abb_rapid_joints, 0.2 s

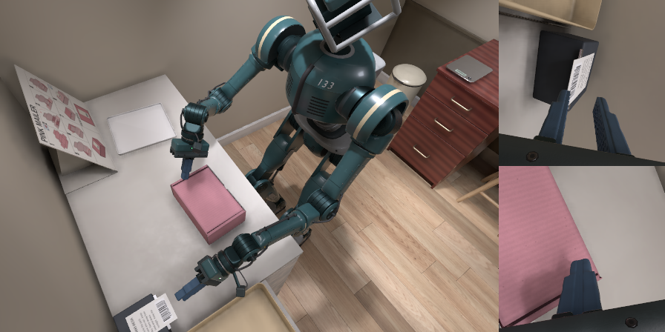R joints 38 16 -31 105 32 -93 -40, 536 -79 141, 47 30 -83, 88 -22 42, 0. L joints 33 7 -7 70 7 -30 93, 728 231 107, 95 -5 -31, 31 -2 95, 28. Torso joints 379. Base. Camera 737 460 977, -39 -44 -81, -79 61 5
T_ROB_R: MoveAbsJ [37.9,15.8,-31.2,105.1,32.4,-93.4,-40.3], vmax, fine, tool0;
T_ROB_R: g_MoveTo 0.0;
T_ROB_L: MoveAbsJ [32.9,6.8,-7.5,70.3,7.1,-30.5,93.1], vmax, fine, tool0;
T_ROB_L: g_MoveTo 28.0;
Set_torso [378.6];
Set_base [0.0,0.0,0.0];

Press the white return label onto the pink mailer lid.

T_ROB_R: MoveAbsJ [37.9,15.8,-31.1,105.1,32.4,-93.3,-40.3], vmax, fine, tool0;
T_ROB_R: g_MoveTo 0.3;
T_ROB_L: MoveAbsJ [33.9,5.1,-6.8,61.4,5.6,-17.2,92.8], vmax, fine, tool0;
